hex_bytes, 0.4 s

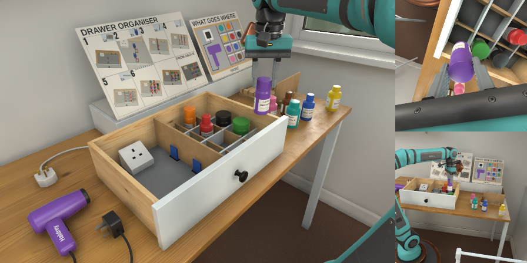R 171 264 658, 1 100 0, -99 1 14, 38. Base. Camera 500, -2 53 85, 100 4 0

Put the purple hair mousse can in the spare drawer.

AA1C588217ED7FE916FFF800800800
